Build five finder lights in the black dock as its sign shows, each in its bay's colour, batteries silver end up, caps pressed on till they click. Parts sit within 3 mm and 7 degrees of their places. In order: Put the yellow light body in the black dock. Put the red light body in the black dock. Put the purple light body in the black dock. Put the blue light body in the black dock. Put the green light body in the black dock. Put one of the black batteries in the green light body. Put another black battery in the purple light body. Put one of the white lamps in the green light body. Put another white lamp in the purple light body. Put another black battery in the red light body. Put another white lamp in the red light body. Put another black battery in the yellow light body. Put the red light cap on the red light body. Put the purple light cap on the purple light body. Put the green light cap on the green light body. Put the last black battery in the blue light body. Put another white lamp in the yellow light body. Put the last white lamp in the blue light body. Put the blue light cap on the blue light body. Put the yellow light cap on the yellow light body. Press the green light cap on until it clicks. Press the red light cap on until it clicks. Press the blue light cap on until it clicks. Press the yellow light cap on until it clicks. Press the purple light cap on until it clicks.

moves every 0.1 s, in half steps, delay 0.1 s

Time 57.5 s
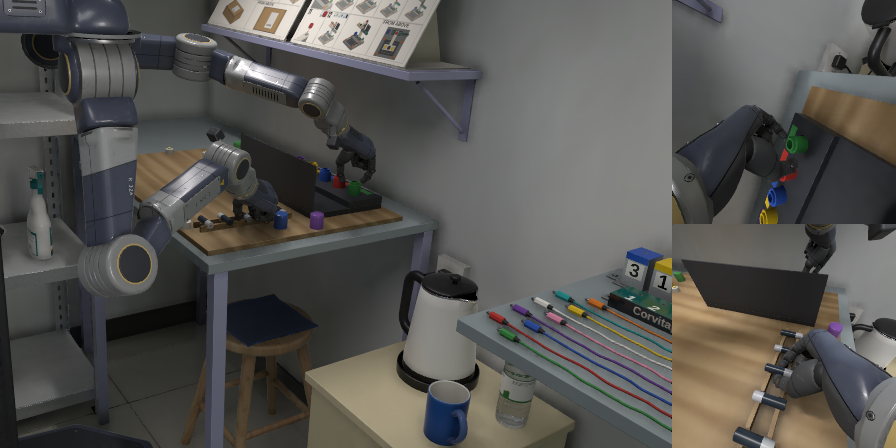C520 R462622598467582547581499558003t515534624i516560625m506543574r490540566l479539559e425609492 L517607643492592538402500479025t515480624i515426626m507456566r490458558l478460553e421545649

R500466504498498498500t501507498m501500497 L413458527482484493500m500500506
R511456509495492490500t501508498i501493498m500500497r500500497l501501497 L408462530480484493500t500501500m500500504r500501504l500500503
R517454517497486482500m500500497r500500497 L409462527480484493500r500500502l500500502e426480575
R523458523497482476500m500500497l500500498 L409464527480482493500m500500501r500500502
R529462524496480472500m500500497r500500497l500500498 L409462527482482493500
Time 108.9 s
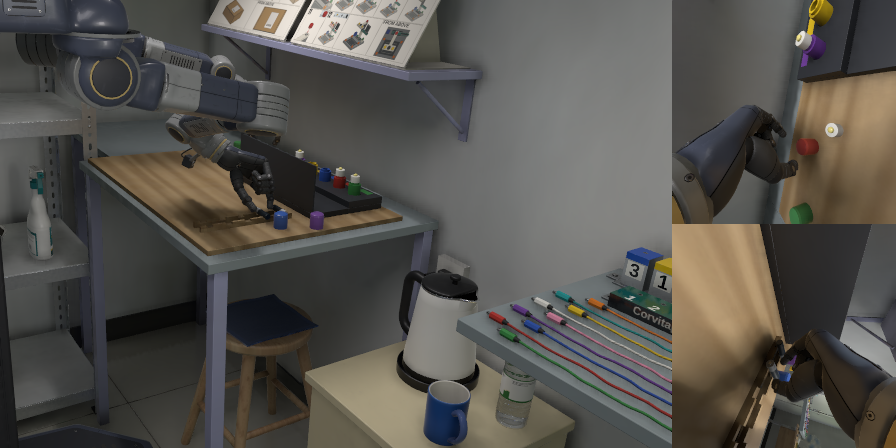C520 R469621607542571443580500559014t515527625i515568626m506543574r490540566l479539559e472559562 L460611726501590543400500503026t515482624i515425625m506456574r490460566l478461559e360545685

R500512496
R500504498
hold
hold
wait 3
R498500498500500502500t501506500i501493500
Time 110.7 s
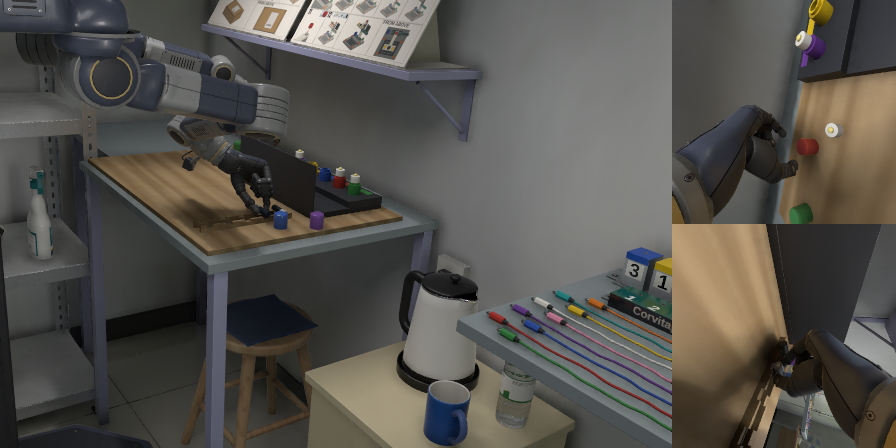C520 R469619608542572444580500560002t515534625i516558626m506543571r490540563l479539557e472558561 L460611726501590543400500503026t515482624i515425625m506456574r490460566l478461559e360545685

R512432527519504509500m500500497r500500497l501501498e515466489
R518426539525504515500m500500497l500500498e515460489
R521424547529504516500m500500497r500500497l500500498e517462483
R523424549531504516500
R521428549531504518500m500500497r500501497l500501498
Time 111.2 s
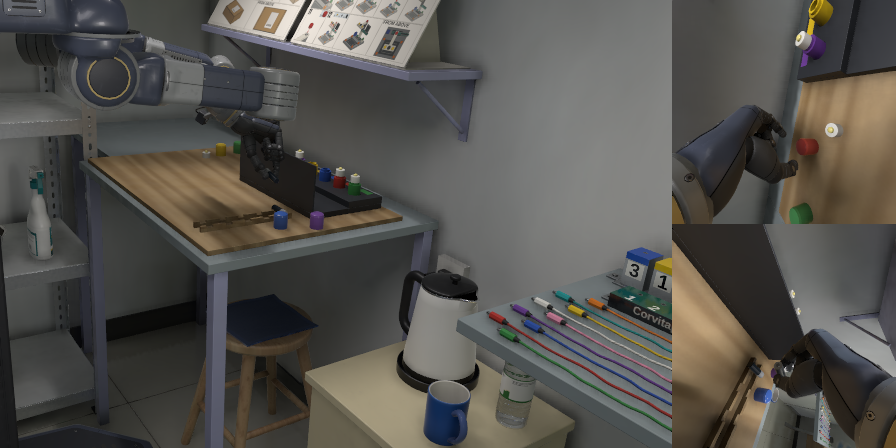C520 R474599620529588462583497556002t515534624i516558626m506544567r490540559l479540554e476549557 L460611726501590543400500503026t515482624i515425625m506456574r490460566l478461559e360545685

R521436549531504518500
R521444549531504516500m500500497l500501498
R523456547531504516500
R523470547531504516500t502509497m500501498r500501499l500501499e505500490
R523488547531504518500
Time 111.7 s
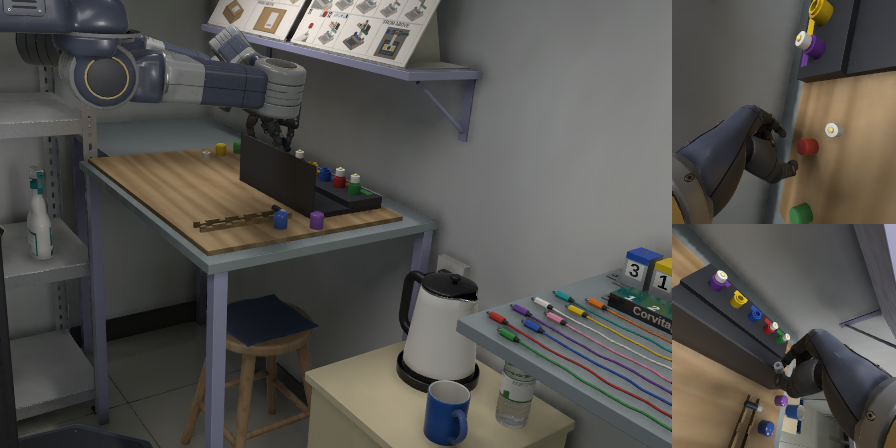C520 R480586637511599491586495551002t515534624i516558626m506544563r490541557l478541551e478547554 L460611726501590543400500503026t515482624i515425625m506456574r490460566l478461559e360545685

R521502549533506518500
R521512547533506516500r499501499
R521518547531504516500
R523522547531504516500
R521522549533504516500e494536496
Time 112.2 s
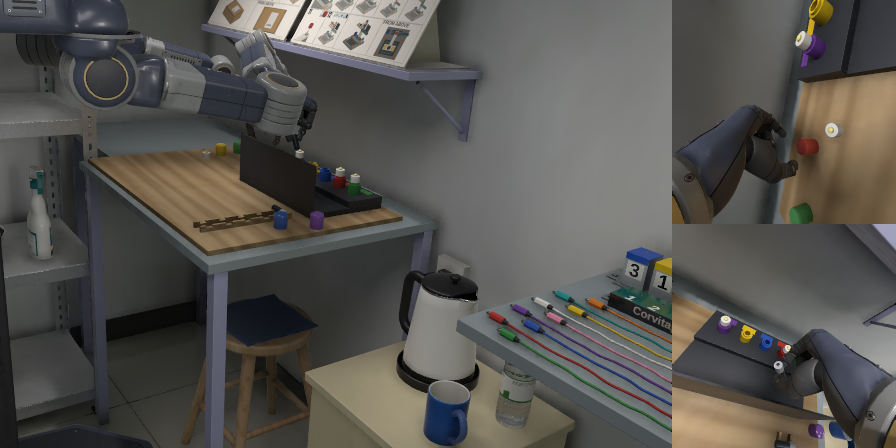C520 R485590651496598517589496546002t516534624i516558626m506545563r490542556l478542551e478555552 L460611726501590543400500503026t515482624i515425625m506456574r490460566l478461559e360545685

R521522549533504516500e494530496
R521524547531504518500
R519524547531504518500
R519524549533506516500
R521524549533506516500
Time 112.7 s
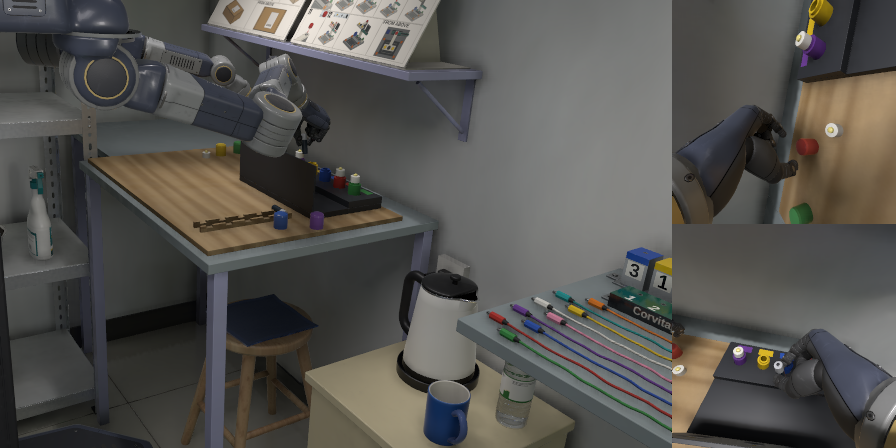C520 R491596666482587546591498541002t516534624i516558626m506545563r490542556l478542551e475565553 L460611726501590543400500503026t515482624i515425625m506456574r490460566l478461559e360545685

R519524547531504516500
R514524539527504514500
R510522529521504511500
R505514520514502507500
R503510510510502503500
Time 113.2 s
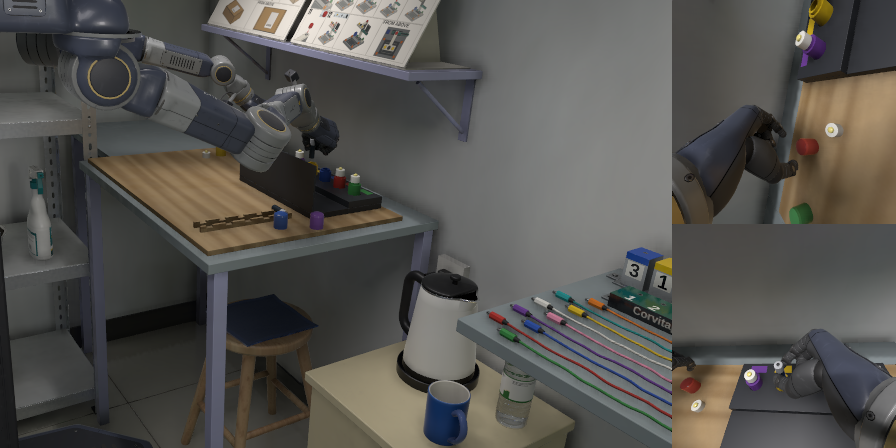C520 R495602677473572564592500538002t516534624i516558626m506545563r490542556l478542551e470571556 L460611726501590543400500503026t515482624i515425625m506456574r490460566l478461559e360545685

R500504504
hold
R500496496500500500500
R500498496
hold
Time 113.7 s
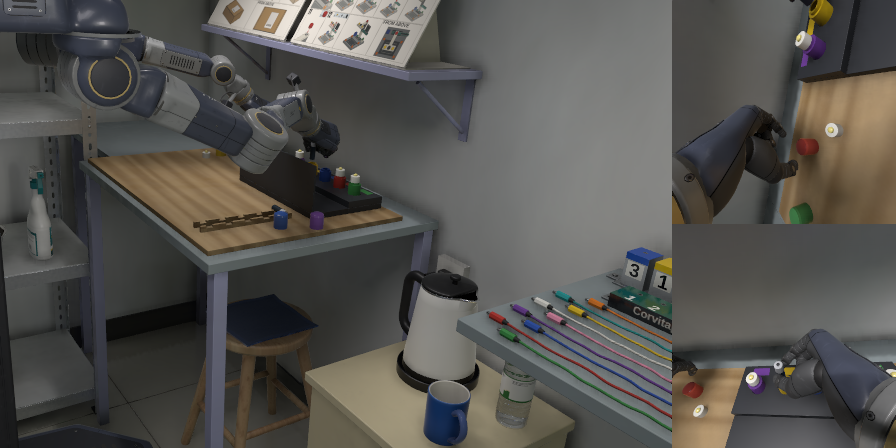C520 R495602678473571565593500537002t516534624i516558626m506545563r490542556l478542551e470572556 L460611726501590543400500503026t515482624i515425625m506456574r490460566l478461559e360545685

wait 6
R498496496
hold
hold
hold
R498502498500500496500 L498520496
R498504498502500494500 L498540494498500500500e510520497
